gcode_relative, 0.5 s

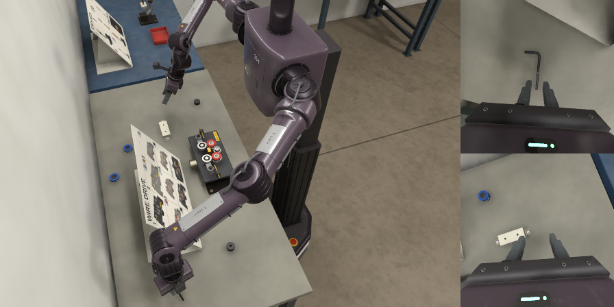R 402 -353 121, 43 -11 -90, -25 -97 0, 51. L 565 464 45, 0 0 -100, -97 -26 0, 23. Base. Camera 538 904 1224, -21 -60 -77, -94 34 0

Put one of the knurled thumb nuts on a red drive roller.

T2 G91 G1 X-0.7 Y0.4 Z1.2 A0.0 B0.0 C0.0 S24.0
